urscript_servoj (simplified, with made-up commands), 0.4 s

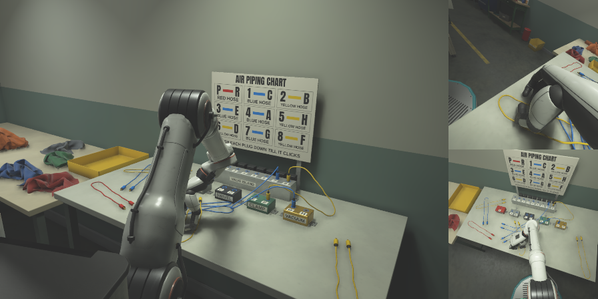R joints -1 37 90 -116 -89 100, 561 133 3, -25 -2 -97, -9 100 0, 9, tips 24 45 155, 25 89 157, 9 62 106, -14 57 94, -30 55 84. Torso joints 471. Base. Camera -350 -231 596, 93 21 -30, 23 -97 1
servoj([-0.0112, 0.6394, 1.5640, -2.0296, -1.5611, 1.7469])
rq_move(238)
set_thumb([0.024, 0.045, 0.155])
set_index([0.025, 0.089, 0.157])
set_middle([0.009, 0.062, 0.106])
set_ring([-0.014, 0.057, 0.094])
set_little([-0.030, 0.055, 0.084])
set_torso([0.471])
set_base([0.000, 0.000, 0.0000])

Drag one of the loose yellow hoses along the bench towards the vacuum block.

servoj([-0.0107, 0.6524, 1.5659, -2.0338, -1.5455, 1.7308])
rq_move(237)
set_thumb([0.024, 0.044, 0.154])
set_middle([0.008, 0.062, 0.105])
